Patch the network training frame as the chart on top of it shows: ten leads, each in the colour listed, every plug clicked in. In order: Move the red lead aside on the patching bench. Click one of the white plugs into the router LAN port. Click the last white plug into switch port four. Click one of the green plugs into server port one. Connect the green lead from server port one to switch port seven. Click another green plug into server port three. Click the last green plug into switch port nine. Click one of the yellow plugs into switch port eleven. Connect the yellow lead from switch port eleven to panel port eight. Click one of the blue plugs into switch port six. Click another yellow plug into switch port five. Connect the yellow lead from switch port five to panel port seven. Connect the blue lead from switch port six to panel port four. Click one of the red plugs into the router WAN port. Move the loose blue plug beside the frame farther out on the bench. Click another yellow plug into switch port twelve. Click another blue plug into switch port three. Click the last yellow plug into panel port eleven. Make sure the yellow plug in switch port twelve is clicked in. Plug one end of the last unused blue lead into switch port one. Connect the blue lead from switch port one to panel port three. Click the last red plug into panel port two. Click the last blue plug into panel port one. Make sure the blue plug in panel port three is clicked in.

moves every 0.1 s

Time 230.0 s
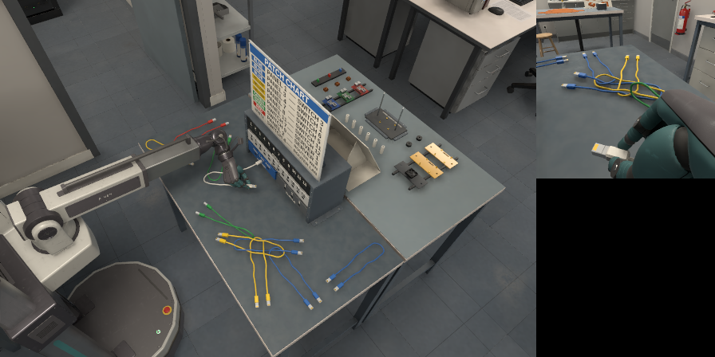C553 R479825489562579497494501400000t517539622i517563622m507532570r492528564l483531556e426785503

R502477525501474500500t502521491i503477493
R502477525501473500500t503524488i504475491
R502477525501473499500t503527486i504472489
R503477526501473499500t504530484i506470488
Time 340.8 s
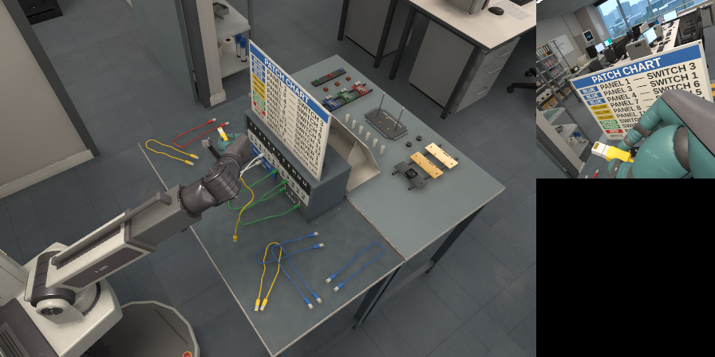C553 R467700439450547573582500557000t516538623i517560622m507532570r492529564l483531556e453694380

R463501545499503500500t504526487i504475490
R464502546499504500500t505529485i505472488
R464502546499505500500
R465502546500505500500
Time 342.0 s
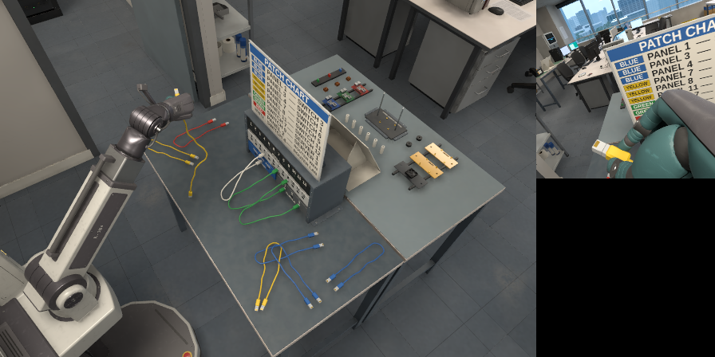C553 R427714491472556578594501534000t517537623i516560622m507532570r492529564l483531556e403702425

R514551491489512497500
R519552486489512497500
R522551484489513497500
R528546481490515499500
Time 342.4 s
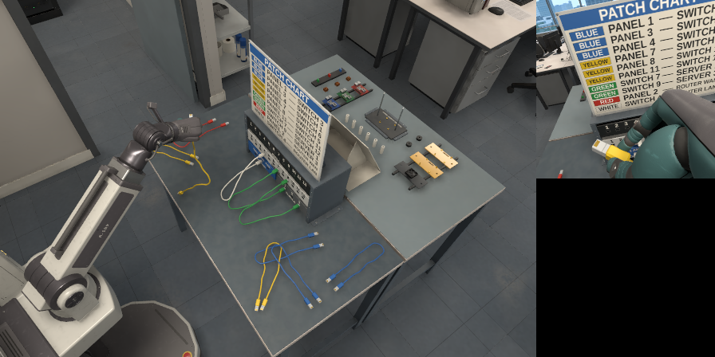C553 R435737485489569572599500515000t518537623i516560622m507532570r492529564l483531556e400717426

R533541478491517500500
R537538476491519501500
R538536476491519501500
R539536476492519501500
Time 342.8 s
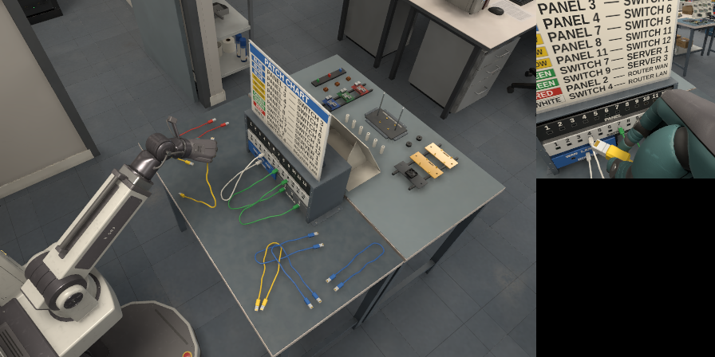C553 R451754474506576564599502488000t518537623i516560622m507532570r492529564l483531556e404727426

R540536475492520501500
R539536475492520501500
R539536476493520501500
R539538477494520501500
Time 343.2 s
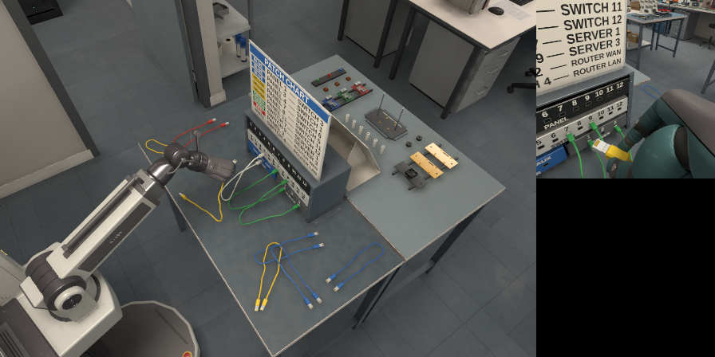C553 R468770463521582553592501460000t518537623i516560622m507532570r492529564l483531556e413737428

R538539478495520500500t502529485
R537541478497520500500
R536542478498520501500
R536542479498520501500
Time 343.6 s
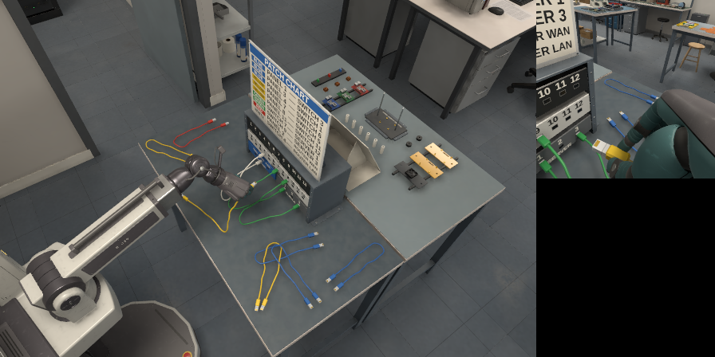C553 R484788453534584542577500436000t518537623i516560622m507532570r492529564l483531556e424750431

R537541483498518500500
R541538495498512500500
R546534508497506499500
R547530520497501499500
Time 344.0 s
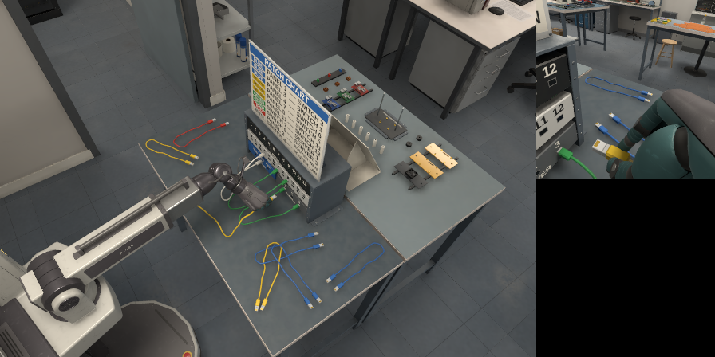C553 R502803453541585533567497425000t518537623i516560622m507532570r492529564l483531556e439763438

R546527525497498499500
R541524524498497499500
R532521520
R519512511
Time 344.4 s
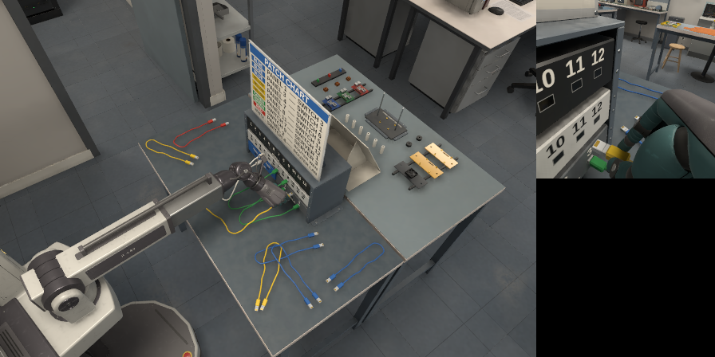C553 R517812462540585533569495428000t518537623i516560622m507532570r492529564l483531556e455773448

R507504503
Rt501526487i504475490
Rt500517493i503484495
Rt499513495i501489497
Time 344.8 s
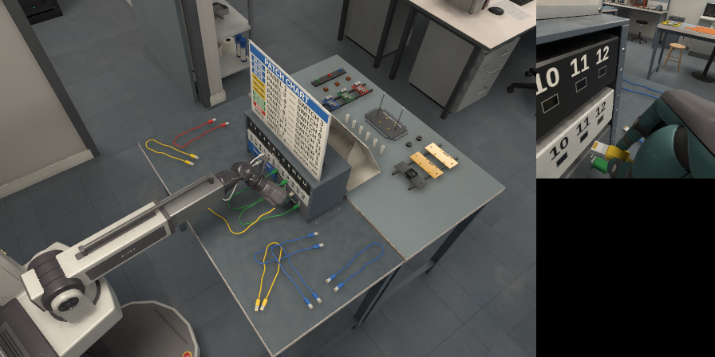C553 R518813463541585533569495428000t517537623i518561622m507532570r492529564l483531556e457773449

hold
hold
R502500500t501513495
hold
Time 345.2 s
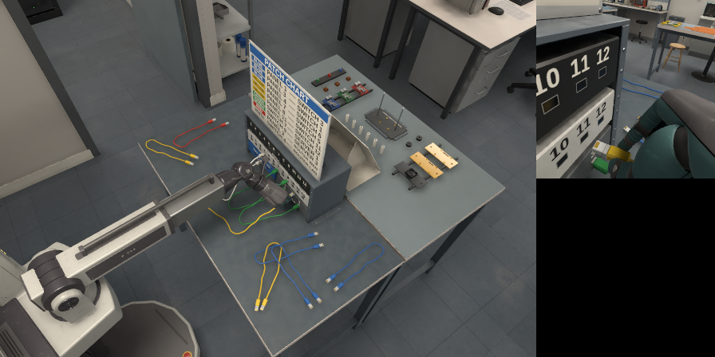C553 R519813463541585533569495428000t516538623i516562622m507532570r492529564l483531556e457773449

hold
hold
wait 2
R502500501502504501500
R503500503503507503500
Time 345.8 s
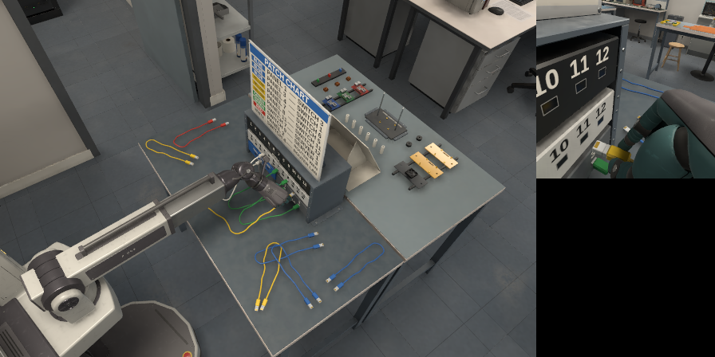C553 R519813463541585533568496427000t516538623i516562622m507532570r492529564l483531556e458773450

R504500505504508503500
R505501504504508503500
R503501502502506502500
R501500501501502501500
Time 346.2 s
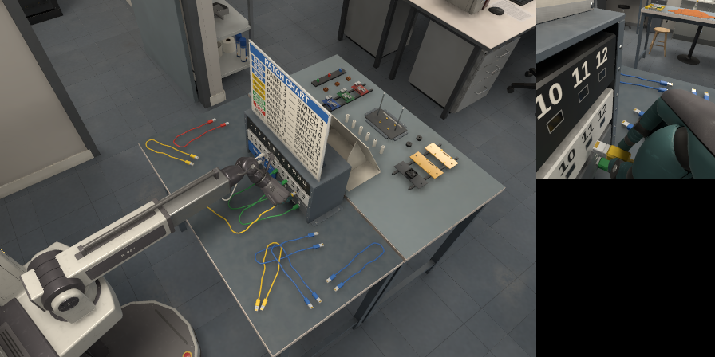C553 R520814465541585533558503419000t516538623i516562622m507532570r492529564l483531556e461772454

hold
hold
hold
hold
R503500501500501502500
